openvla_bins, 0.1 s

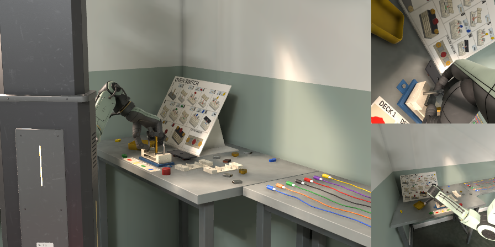R -123 95 2185, 25 95 -18, 85 -13 51, 11, tips 22 34 129, 23 75 131, 8 52 81, -14 50 72. Base. Camera 545, 0 -98 -19

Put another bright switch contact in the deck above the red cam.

128 129 129 128 128 128 15 128 128 128 128 128 128 128 128 128 128 128 128 128 128 128
